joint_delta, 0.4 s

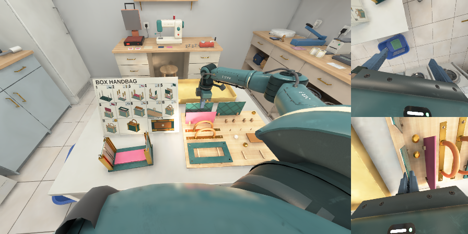R joints 71 57 -83 67 -96 78 126, 516 -449 96, 0 1 -100, -90 44 0, 3. L joints 131 55 -113 79 -69 105 -120, 475 377 426, 0 0 -100, -61 79 0, 110. Torso joints 472. Base. Head -29 46. Camera 100 -39 581, 61 -34 -72, -49 -87 0

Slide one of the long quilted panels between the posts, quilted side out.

R542518514534502557506497 E501500
